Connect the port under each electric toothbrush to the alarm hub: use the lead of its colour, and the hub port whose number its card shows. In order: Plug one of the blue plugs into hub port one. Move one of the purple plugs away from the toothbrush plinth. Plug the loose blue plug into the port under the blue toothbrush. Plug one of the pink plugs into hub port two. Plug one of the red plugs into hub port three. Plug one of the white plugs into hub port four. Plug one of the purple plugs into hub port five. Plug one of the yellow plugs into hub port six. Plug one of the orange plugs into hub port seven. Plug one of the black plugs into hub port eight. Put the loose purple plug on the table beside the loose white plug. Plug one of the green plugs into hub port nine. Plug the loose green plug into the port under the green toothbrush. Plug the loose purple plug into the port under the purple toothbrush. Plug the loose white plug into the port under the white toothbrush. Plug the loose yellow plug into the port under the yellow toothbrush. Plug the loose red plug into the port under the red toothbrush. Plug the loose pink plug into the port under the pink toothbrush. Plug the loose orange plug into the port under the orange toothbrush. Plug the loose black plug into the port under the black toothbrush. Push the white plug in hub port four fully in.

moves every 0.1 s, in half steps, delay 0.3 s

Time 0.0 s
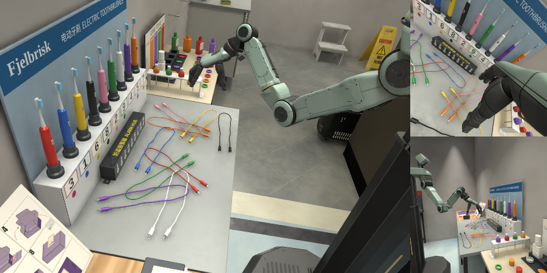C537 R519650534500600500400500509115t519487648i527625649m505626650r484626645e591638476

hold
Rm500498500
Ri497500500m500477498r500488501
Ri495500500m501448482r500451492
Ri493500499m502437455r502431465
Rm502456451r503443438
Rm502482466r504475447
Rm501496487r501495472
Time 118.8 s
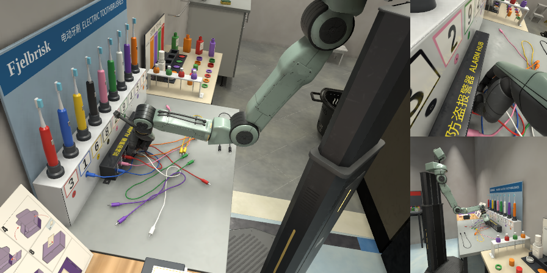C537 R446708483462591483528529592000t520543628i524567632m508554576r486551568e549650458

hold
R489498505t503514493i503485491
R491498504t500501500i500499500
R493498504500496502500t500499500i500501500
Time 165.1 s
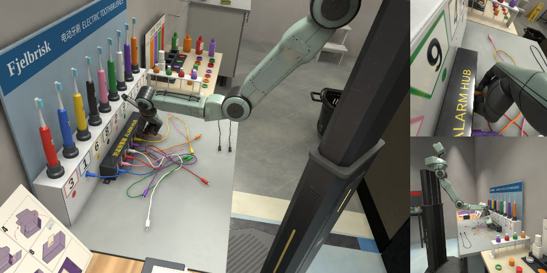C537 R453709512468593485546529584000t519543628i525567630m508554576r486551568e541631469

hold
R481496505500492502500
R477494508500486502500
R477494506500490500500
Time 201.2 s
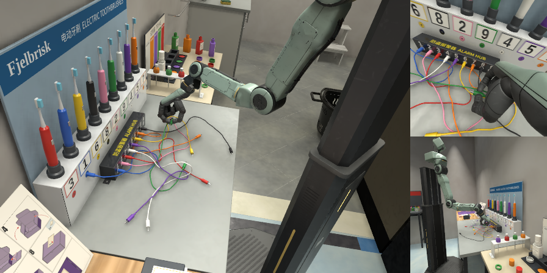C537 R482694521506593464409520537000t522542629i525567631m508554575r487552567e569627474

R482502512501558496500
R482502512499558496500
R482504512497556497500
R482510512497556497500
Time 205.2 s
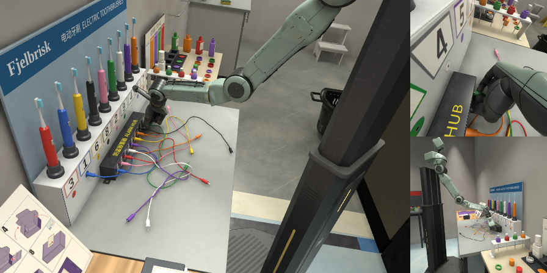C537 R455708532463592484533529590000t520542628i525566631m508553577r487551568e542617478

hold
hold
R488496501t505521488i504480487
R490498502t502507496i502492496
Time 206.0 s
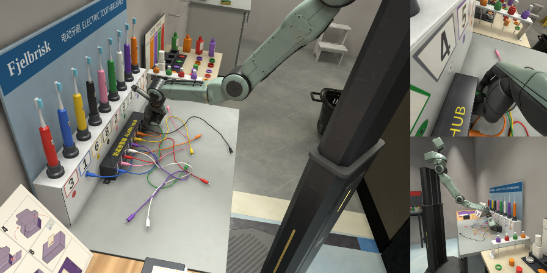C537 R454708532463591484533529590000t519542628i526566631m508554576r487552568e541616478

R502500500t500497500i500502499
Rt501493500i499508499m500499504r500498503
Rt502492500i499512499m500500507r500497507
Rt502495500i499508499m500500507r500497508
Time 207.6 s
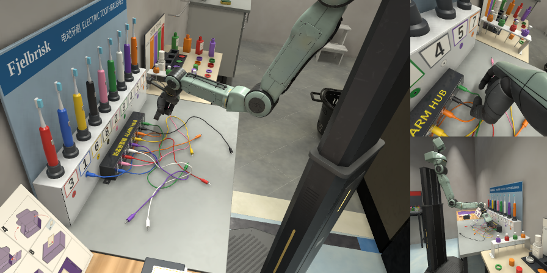C537 R468693528469592475504527596012t522535628i524578630m508553589r487549580e562626471

R513498470503440503500
R513498470503440503500
R515500470500440502500
R513498468501438504500
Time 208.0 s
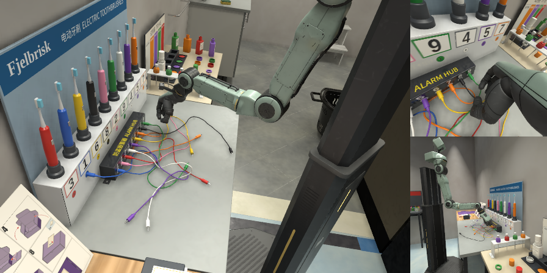C537 R472692520482592466458524588012t522535628i524578630m508553589r487549580e571628467

R511498469501438504500
R512500466501436504500
R514500466499434504500
R516502463499430504500
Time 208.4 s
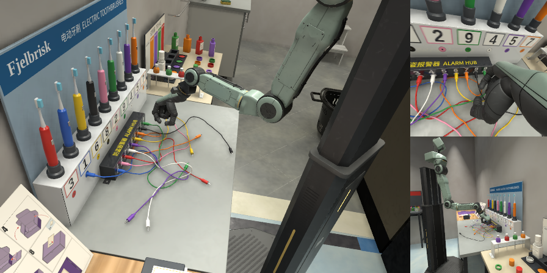C537 R476692513496593463422521559012t522535628i524578630m508553589r487549580e573628467

R515500461497426505500
R517500459497424505500
R516500457497422503500
R517500453497420503500
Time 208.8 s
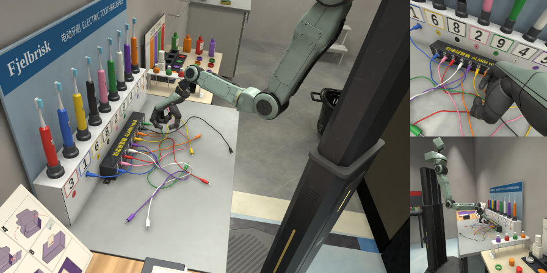C537 R480692505512593466402517512012t522535628i524578630m508553589r487549580e570628470

R517500453495420503500
R518500455494418501500
R518500455494418499500
R519502452494420499500
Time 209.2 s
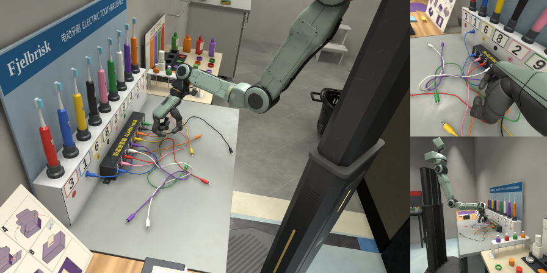C537 R484692495526593476412513454012t522535628i524578630m508553589r487549580e563625475

R519502452494420499500
R519502452495422497500
R520508454495424497500
R520514456495426497500
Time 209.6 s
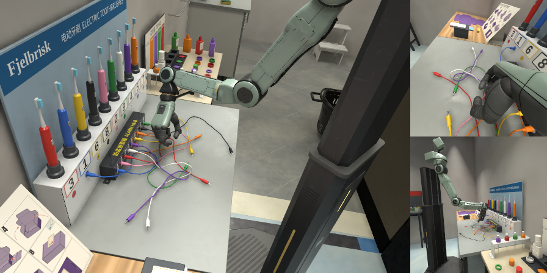C537 R489693486535593492456509411012t522535628i524578630m508553589r487549580e552621478

R519522458495428495500
R519526458495432495500
R519528460497434497500
R520528464497436497500
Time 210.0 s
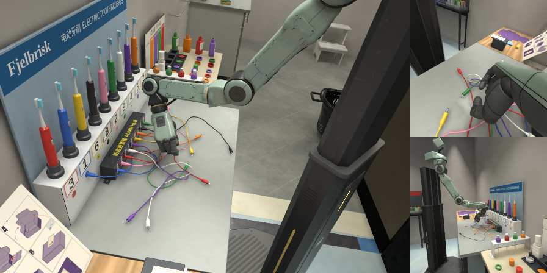C537 R493695476536593510512506401012t522535628i524578630m508553589r487549580e543618474

R519526467497442497500
R516520472498452499500
R510512483498468499500
R506506490498482499500
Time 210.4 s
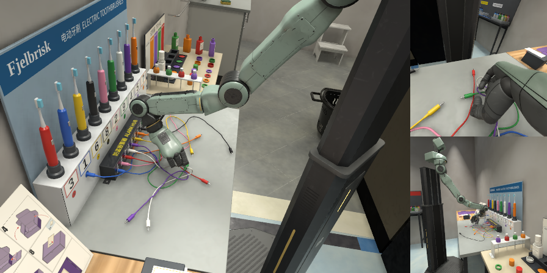C537 R497702468529592525563502423012t522535628i524578630m508553589r487549580e535616464

R503502497
R502502500500498500500
hold
hold
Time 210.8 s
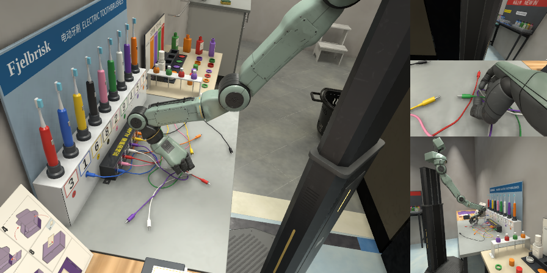C537 R499704465525593529576500435012t522535628i524578630m508553589r487549580e535616460

hold
R506504507
R512512514499500502500
R519522520497500503500
R523530525497500503500
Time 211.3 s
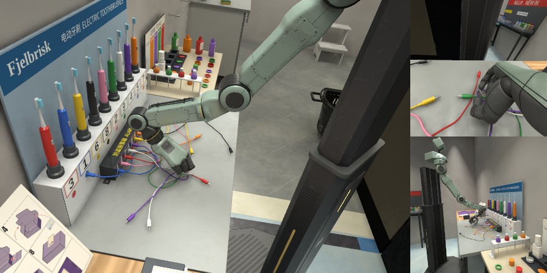C537 R499704465525593529576500435012t522535628i524578630m508553589r487549580e535616460

R518532522
R511528512499500502500
R503520505
R500514502
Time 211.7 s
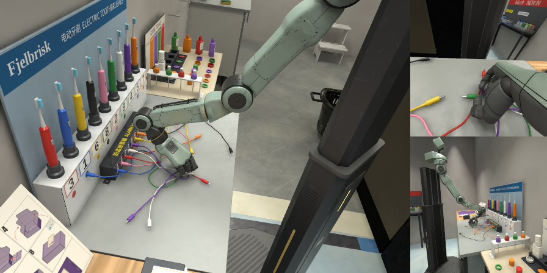C537 R503709469523593527576500435012t522535628i524578630m508553589r487549580e538617462

R500508500
Rt500500501i500498500
Rt500504501i500496500
hold
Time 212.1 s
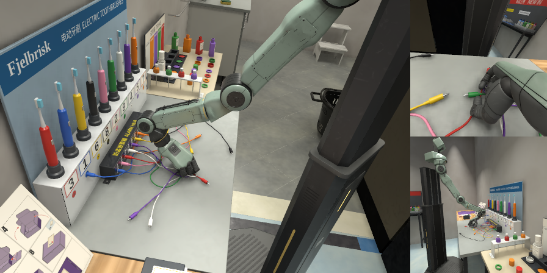C537 R504713471522594526576500434011t522535628i524579630m508553589r487549580e537617463

Ri499500500
Rt499501499i500498499
Rt500505498i501494498m500500497r500500497
Rt501508496i502490496m500500496
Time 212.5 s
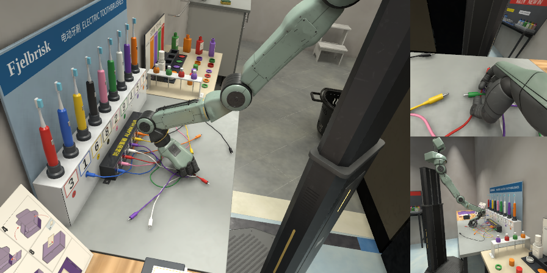C537 R504713471522594526576500435010t523536629i524578630m508553589r487549580e537617463

R500506500t501509496m500500496r500500496
Ri501493498m500500496r500500497
Rt499504499m500500496r500500497
Ri500495500m500500496r500500497
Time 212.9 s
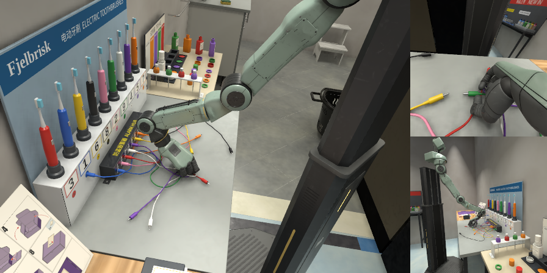C537 R504714471522594526576500435005t523539627i524574629m508553587r487549577e537617463

Rt500505499i501494499m500500496r500500497
Rt501506498i501493498m500500496r500501497
Rt501507498i501493498m500500497r500501497
Ri501492498m500501497r500501497
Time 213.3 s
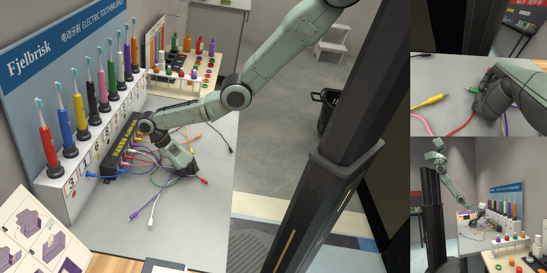C537 R504714471522594526576500435000t523544626i525570628m508553582r487549573e537617463

Ri501492497r500501497
Rt500507497i501491496
Rt500508497r500501499
hold
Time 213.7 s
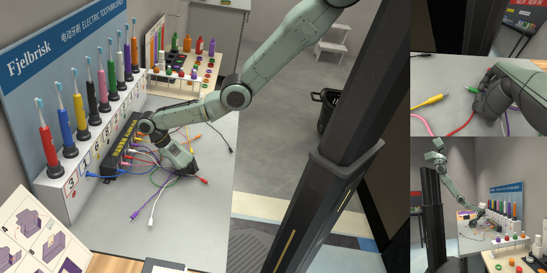C537 R504714471522594526576500435000t523545627i525570629m508553577r487550570e537617463

hold
R498498500
R498492500
R495482505500508500500
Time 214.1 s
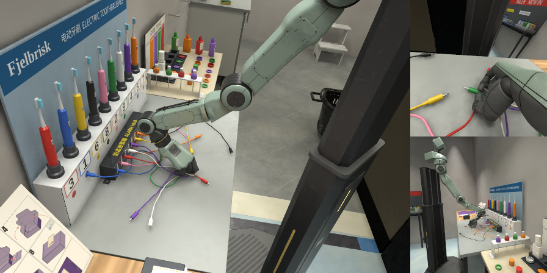C537 R504714471522594526576500435000t523545627i524569629m508554576r487551568e537617463

R495474514502516500500
R493474532502532501500
R492478553503548503500
R489484573503564503500
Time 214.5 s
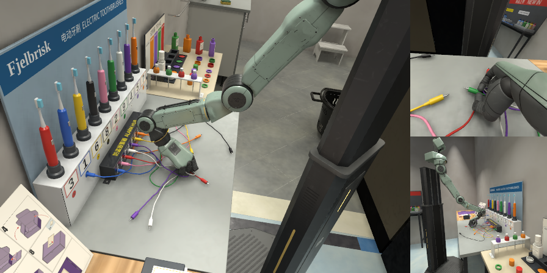C537 R504711471523594526574500433000t522545628i524569630m508554576r487551568e539618463

R487490583503574503500
R484482580505578503500
R482470570507578502500
R475450551507578502500
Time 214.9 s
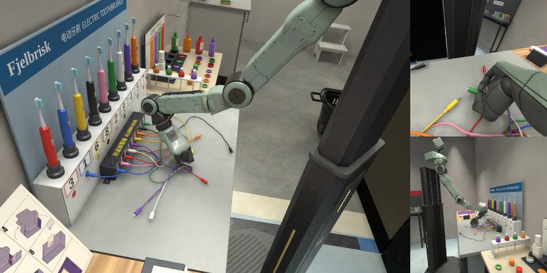C537 R502707482529594518546503411000t522545628i524569630m508554576r487551568e541618472

R470432536506578501500
R465424525508578500500
R463424519508578498500
R463440517506578499500
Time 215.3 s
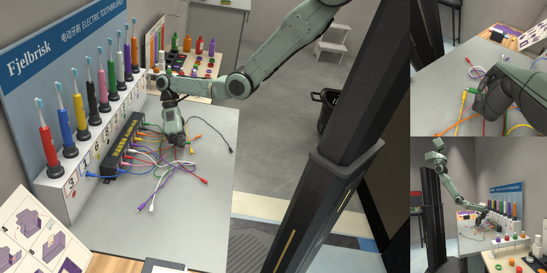C537 R498700497534594502486507401000t522545628i524569630m508554576r487551568e546618483

R461460518505578497500
R463478515503578497500
R463492515503578497500
R463500515505578495500
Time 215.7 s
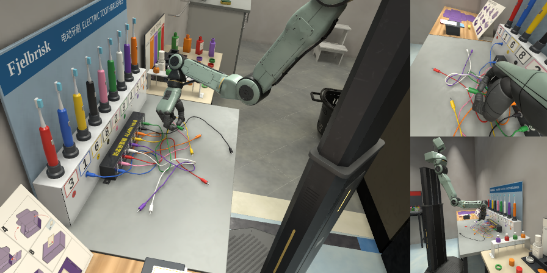C537 R489684501531594487433512427000t522545628i524569630m508554576r487551568e556622481

R464502515505578495500
R466502514503576495500
R468502512503570495500
R468502512503566495500
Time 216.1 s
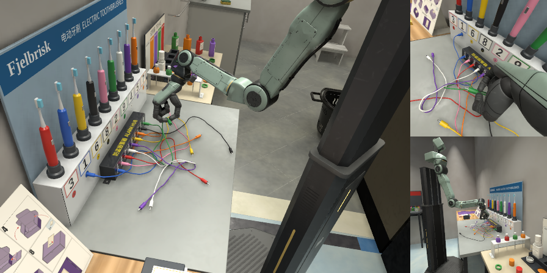C537 R481681505522594473404517479000t522545628i524569630m508554576r487551568e563625477

R470502511501564496500
R471502509501564496500
R471504509501562496500t501507497i501493497
R471502509499560496500
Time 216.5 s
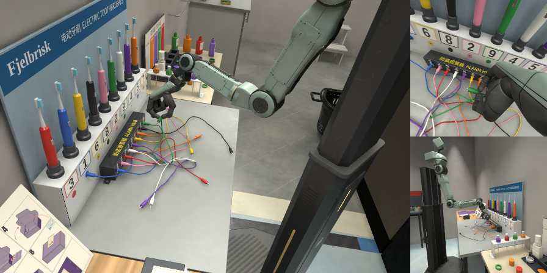C537 R472680508507593464410522539000t522546627i525567629m508554576r487551568e567627471

R473502509499560496500
R472506511499562496500t501508497i501492497
R471510509498560499500
R475516508498556499500
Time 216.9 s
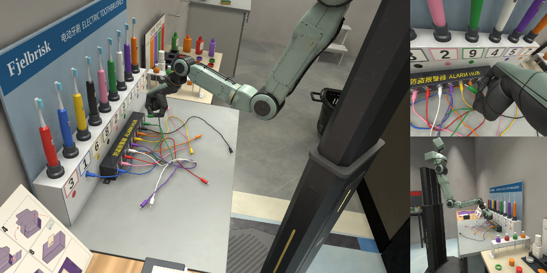C537 R466681510495593463435525571000t522547627i525566629m508554576r487551568e566627469

R475518508497554497500t502509495i502491495
R475520508498554499500
R477522508498552499500
R481520505498546499500
